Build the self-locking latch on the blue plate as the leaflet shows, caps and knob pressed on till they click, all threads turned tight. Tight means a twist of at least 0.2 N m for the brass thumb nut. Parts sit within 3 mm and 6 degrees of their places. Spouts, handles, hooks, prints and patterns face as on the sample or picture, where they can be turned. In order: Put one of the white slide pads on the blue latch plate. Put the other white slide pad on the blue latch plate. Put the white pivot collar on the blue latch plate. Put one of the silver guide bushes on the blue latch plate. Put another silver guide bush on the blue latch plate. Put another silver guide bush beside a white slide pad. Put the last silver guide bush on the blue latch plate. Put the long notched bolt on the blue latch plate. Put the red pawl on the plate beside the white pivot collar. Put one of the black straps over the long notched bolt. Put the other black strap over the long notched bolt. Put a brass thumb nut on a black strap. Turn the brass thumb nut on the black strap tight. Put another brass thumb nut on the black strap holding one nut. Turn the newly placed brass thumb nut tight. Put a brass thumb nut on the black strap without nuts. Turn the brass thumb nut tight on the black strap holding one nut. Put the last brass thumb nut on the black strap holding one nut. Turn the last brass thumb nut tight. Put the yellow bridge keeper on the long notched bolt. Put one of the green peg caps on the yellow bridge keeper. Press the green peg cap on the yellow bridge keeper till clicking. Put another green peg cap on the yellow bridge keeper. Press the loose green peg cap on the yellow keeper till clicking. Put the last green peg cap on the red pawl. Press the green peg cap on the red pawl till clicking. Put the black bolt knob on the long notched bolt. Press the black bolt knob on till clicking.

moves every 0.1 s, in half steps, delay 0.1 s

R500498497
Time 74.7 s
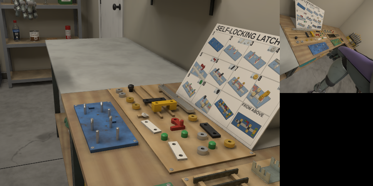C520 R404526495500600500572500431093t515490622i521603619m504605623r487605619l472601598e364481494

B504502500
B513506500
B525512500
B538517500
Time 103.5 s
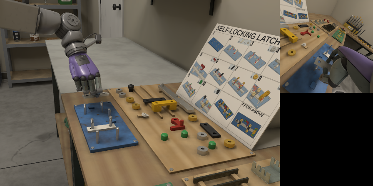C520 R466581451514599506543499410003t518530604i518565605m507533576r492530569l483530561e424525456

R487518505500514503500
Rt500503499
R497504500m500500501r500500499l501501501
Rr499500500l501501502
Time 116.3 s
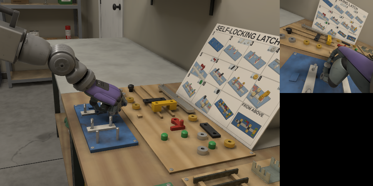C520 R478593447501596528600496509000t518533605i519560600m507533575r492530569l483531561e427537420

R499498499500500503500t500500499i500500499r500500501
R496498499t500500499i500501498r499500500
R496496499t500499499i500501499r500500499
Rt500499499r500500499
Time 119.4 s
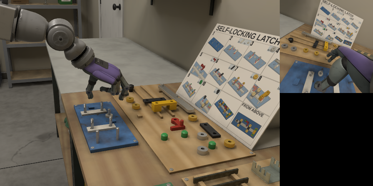C520 R477577447500596527600498509093t516492622i522602619m506597624r491532578l482533570e426524420

Rt499499500
R502498504t499503500i500497501m500495500
R500498514497500500500t499507500i500494502m500491500
R501498534493500499500t500510500i500491503m500489500
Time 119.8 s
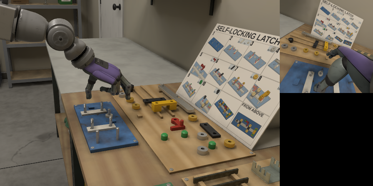C520 R477577448500596527600498509093t515491622i524603619m506604623r491532578l482533570e427524420

R501498559489500500500t500510500i500490503m500489500
R504498583484500499500t500510500i500490502m500489500
R504498603482500499500t500511500i500489502m500489500
R504498614479500499500t500510500i500489501m500489500
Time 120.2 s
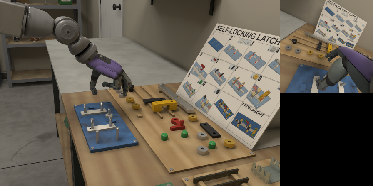C520 R478577460500598519600498509070t515504622i524591623m506588623r491532578l482533570e428523437

R506500622479500499500t500508500i500489500m500489500
R506504613482500499500t500506500i500491500m500489500
R505510596483500500500t500506500i500493500m500494500
R503514572487500499500t500506500i500496500m500495500
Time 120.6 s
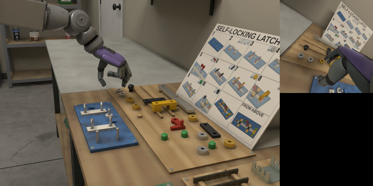C520 R479578480500600507600499509049t515513622i524579623m506576623r491532578l482533570e431523456

R501516542493500499500t500507500i500495500
R499514518497500500500t500498499i500495499
Rt500502499i500494499m500496499r500499497l501499499
R499502499t500499500i500499500m500500499r500499500l501500501
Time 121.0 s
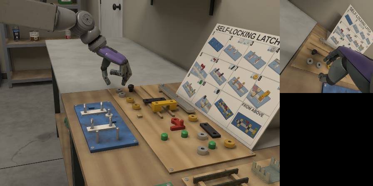C520 R480581490500600500600500509038t515518622i524572623m506571623r491532578l482533570e433525469

Rt500502500m500501500r500500501
Rt500503500r500500501
Rt500502500i500499500m500500501
Rt500507499i500497500m500497500r500499497l501500498
Rt500503500i500500499m500500499r500500499l500500501
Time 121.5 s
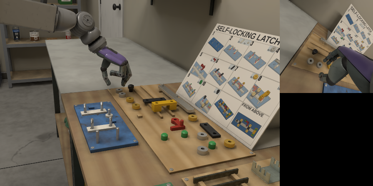C520 R479581490500600500600500509034t515521622i524571623m506571623r491531578l482532570e433525468

Ri500501500m500501500l500500501
Rm500502500
hold
R504502501
R513508504
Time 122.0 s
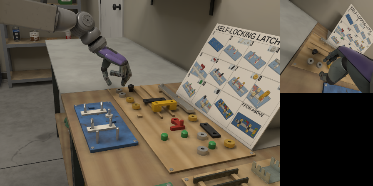C520 R479581490500600500600500509033t515523622i524572623m506572623r491531578l482532570e433526469

R521522507
R526540508
R521548507
R511542503
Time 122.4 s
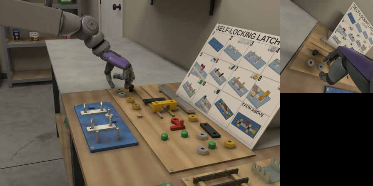C520 R483586491500600500600500509033t515523622i524572623m506572623r491531578l482532570e436529470

R501526499t500504500i500496500m500496500
R499512499t500507500i500492500m500493500
Rt500510500i500493500m500490500
Rt500504500i500494500m500495500
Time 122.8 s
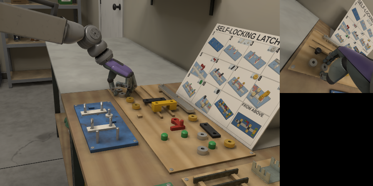C520 R484592492500600500600500509024t515528622i524567623m506567623r491531578l482532570e438535471

Ri500495499
Rt500504498i500497499l501500500
Rt500509497i499496499m500496498r500499496l501500497
Rl502499496
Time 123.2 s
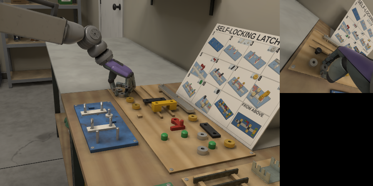C520 R484592492500600500600500509019t515529622i524563623m506564623r491531578l482532570e438535471

Rt501508498m500495498r500499496
Rr500499496l502499496
Rr500499496l501499496
Rr500499496
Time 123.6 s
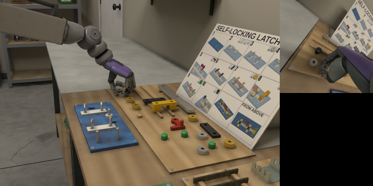C520 R484592492500600500600500509018t515530622i524563623m506564623r492530574l483531565e438535471

R499488499r500499496l501500496
R500476497r500499496
R497456494
R495440487r500499496l500500498
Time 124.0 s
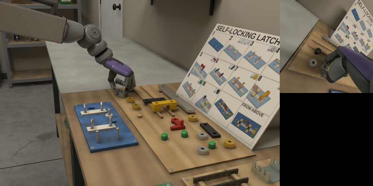C520 R484590492500600500600500509018t516530622i524563623m506564623r492529570l484530560e437532470

R485434464500506500500
R476442436500512500500
R468462412500518500500t500509497i500496499r500500497l500501499
R464480399500520500500t500510497i499495499m500494498r500500497
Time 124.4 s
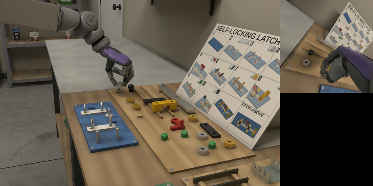C520 R481579484500600500600500504018t516530622i524563623m506564623r492528567l483530558e432522462

R461494393500522500500t501511496i499494499
R461500396500522500500r500500497l501500500
R465508406500520500500l501500500
R471512423499516501500r500501498
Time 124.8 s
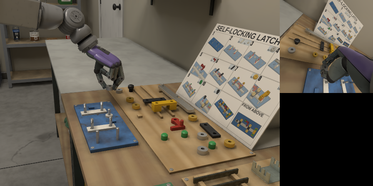C520 R475577466501600501600500491017t515531621i524563623m507564623r492528565l483531557e426521451

R480516448499510501500
R489514471
R495510487t500508498i500497499m499496498
hold
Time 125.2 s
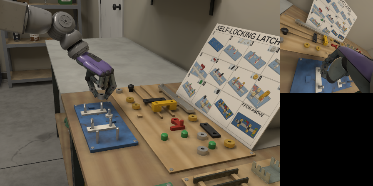C520 R471580455500600500599500483017t515531621i524562623m507564623r492529564l483531557e421523443

hold
hold
hold
R499502499
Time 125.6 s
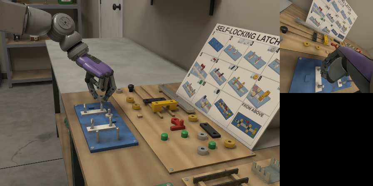C520 R471581455500600500599500483018t515531622i524563623m506564622r492529564l483531557e422524443

R501506499
R501510499
R501512499
R499522499
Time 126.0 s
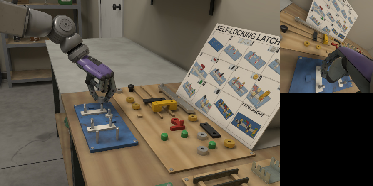C520 R471583455500600500599500483018t515531622i524563623m506564622r492529564l483531557e422526443

R499532499
R499534499
R499526499
R499514499
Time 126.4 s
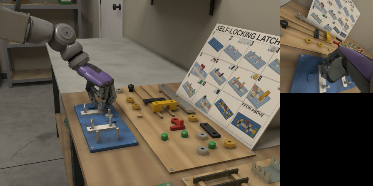C520 R471588455500600500599500483018t515531622i524563623m506564622r492529564l483531557e422530443

hold
hold
hold
Rt501504499i499498500m500498499r500500499
R499496499t500501500i500501500m500501500r500501500
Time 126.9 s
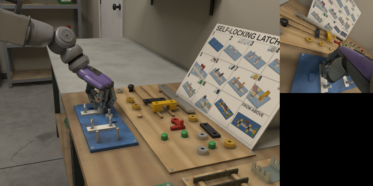C520 R471590455500600500599500483018t515531622i524563623m506564622r492529564l483531557e422531443

Rt500499500r499500500
R499494499r499500500
R500484497t500499500i500501500m500501500r500500499
R500472500t500501500i500499500m500499500r500500499
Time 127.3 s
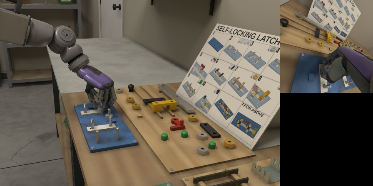C520 R471589455500600500599500483021t515529622i524564623m506566623r492529565l483531557e422530443

R500456508500502500500t500497500i500503500m500503500r501500500l500500501
R502444524500504500500t500495500i500506500m500505500r500501506l500500502
R504448556500510500500i500507500r499501507l499500509
R508464590500514500500r499501509l499501507
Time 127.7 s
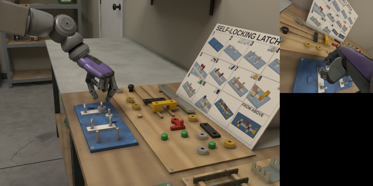C520 R471580458500600500598500482027t515526622i524568623m506569623r493529568l483531558e422525445

R511482613500518500500t500498500m501502500r499501508l499501507
R513492620500520500500r500500504l500501504
R512498621500520500500r500501503l500501505
R513500623501518499500l500501505
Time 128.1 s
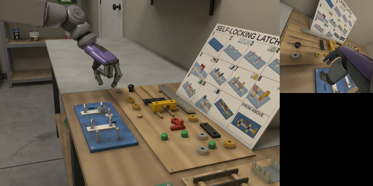C520 R474577483500600500595500468033t515524622i524571623m507572623r492530576l482532567e427522472

R510506612501516499500
R508512593500514500500l500500502
R504518562500510500500
R504518534500506500500
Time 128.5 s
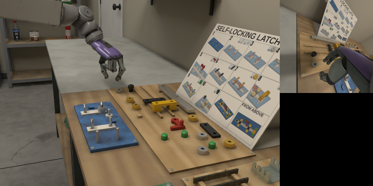C520 R475579500500600499591500459033t515523622i524571623m507572623r492531578l482532570e430523488

R500512511
hold
hold
hold
hold
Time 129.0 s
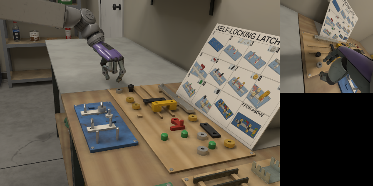C520 R476581503500600499591499458033t515523622i524571623m507572623r492531578l482532570e431526494

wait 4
R501498499
hold
hold
R500498497
hold
hold
R508506497
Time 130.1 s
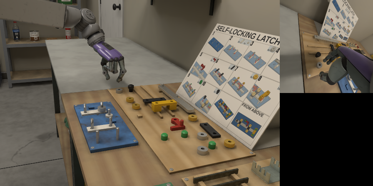C520 R476581503500600499591500458033t515523622i524571623m507572623r492531578l482532570e432526493

R518516495
R525534494503500500500
R524546495
R517546497
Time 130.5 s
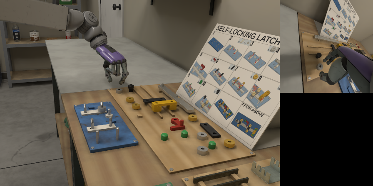C520 R479586503500600500591500458033t515523622i524571623m507572623r492531578l482532570e436531493

R508534497t500502500m500499500
R500520497t500505500i500496500m500495500
Rt500508500i500493500m500492500
R499500499t500509500i500490500m500490500
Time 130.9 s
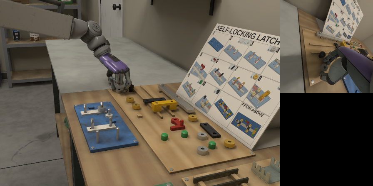C520 R481592502500600501591500458030t515525622i524570623m507571623r492531578l482532570e437535493

Rt500504499i499499500m500499500l501500500
Rt501508497i499499499m499497498r500499497l501500497
Rt501512496i499498499m499496498r500499496l502499496
Rt501510497i499496499m500495498r500499496
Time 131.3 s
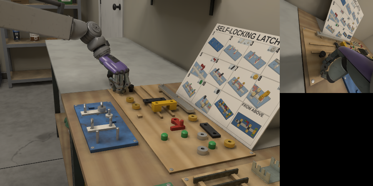C520 R481592502500600501591500458020t515530622i524565623m506566623r492531577l482532570e437535493

Rt501510498i499494499m500493498r500499496l502499496
Rr500499496l501499496
Rr500499496
Rt500510497r500499496l501499496
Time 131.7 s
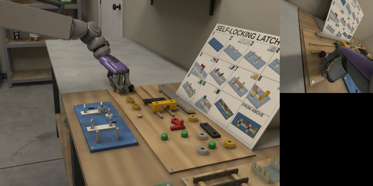C520 R481592502500600500591500458018t515532622i523565623m506565623r492529572l483531563e437535493

R500492497r500499496l501500496
R500482497
R498464496500502500500r500499496
R496442490r500500496l500501498
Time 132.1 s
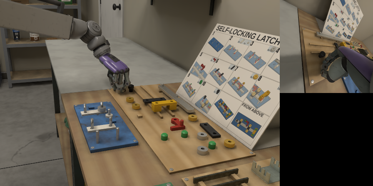C520 R481590502500600501591500458018t515532622i523564623m506565623r492528569l484530559e437533493

R487432471500508500500
R474436440500518500500
R462456412500526500500r500500497
R455476396500530500500
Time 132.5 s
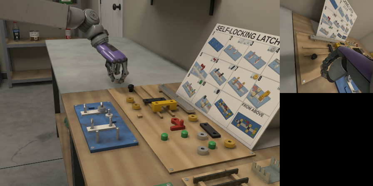C520 R478579495500600501587500451018t515532622i523564623m506565623r492528566l483531557e433523486

R452492388499530501500
R452498385499532501500
R450500384499532501500
R450502387500534500500
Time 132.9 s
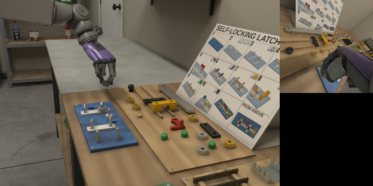C520 R470577477500600501577500436018t515532622i523564623m506565623r492528565l483531557e427522474

R455506394499530501500
R459510406499528501500
R468514426497522500500
R480516454499514499500
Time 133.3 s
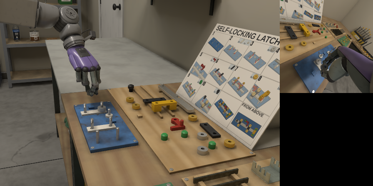C520 R461578456500600501562501422018t515532622i523564623m506565623r492528565l483531557e421522460

R491514478
R497508492
R499502499499500501500
hold
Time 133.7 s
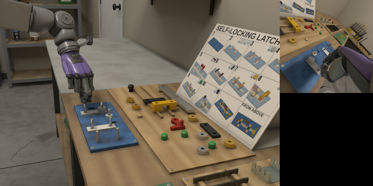C520 R458581450501600500557500418018t515532622i523564623m506565623r492528565l483531557e420524456

R499498499
hold
Rt499510496r499501498
hold
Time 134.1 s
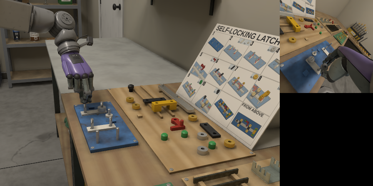C520 R458581450500600500557500418018t515532622i523564623m506565623r492528565l483531557e420524456

hold
R500502500
R500506500
R500510500
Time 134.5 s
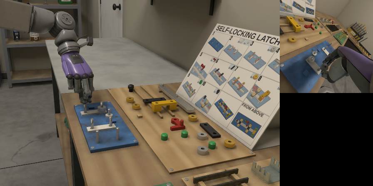C520 R458582450500600500557500418018t513532621i523564623m506565623r492529564l483531557e420525456

R499514499
R499522499
R499530499
R499532499
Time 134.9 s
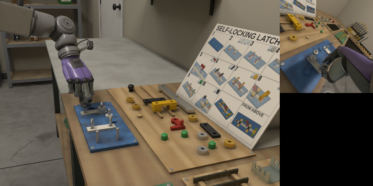C520 R458586451500600500558500418018t513532621i523564623m506565623r492529564l483531557e420528456

R499528499
R500516497t502510497i500496499
hold
hold
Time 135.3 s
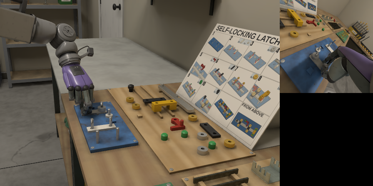C520 R458590451500600500557500418018t514531621i524564623m506565623r492529564l483531557e420532456

R499498499
hold
Rt500505499i500498500m500497499r500500499
Rt499500500i500499500m500499500r500501500l499500500
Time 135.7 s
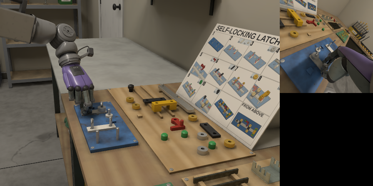C520 R458590451500600500557500418018t515531622i524564623m506565623r492529564l483531557e420532456

R499496499t500499500i500501500m500501500r499500500l499500500
R499494499r500500499l501500500
R499490499t500499500i500502500m500501500r500499500l501500500
R500480497m500501500
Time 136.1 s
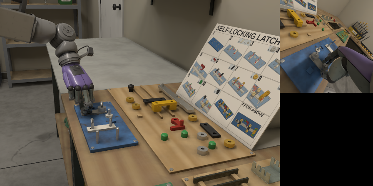C520 R458589451500600500557500418021t514529622i524565623m506566623r492529564l483531556e420531456

R504464496t500498500i500503500m500502500
R514446494t500495500i500505500m500505500r500500503l500500503
R536446485r500501505l500500504
R569456474t501496500r500501505l500500509
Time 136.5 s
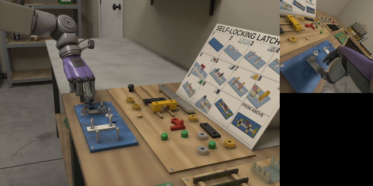C520 R460582450500600500558500418028t514526622i524569623m506569623r492528566l483531557e421526456

R598474464r499502509
R612488460l500501508
R615496457i500501500r499502506
R616498456l500502504
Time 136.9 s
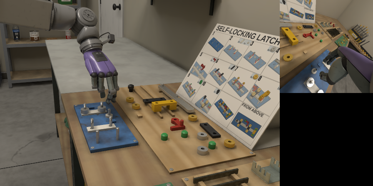C520 R479577443499600500557500418032t515524622i524571623m506571623r491530576l482531566e436522452

R618498457l500501502
R618500457l500501502
R618500457
R616498456
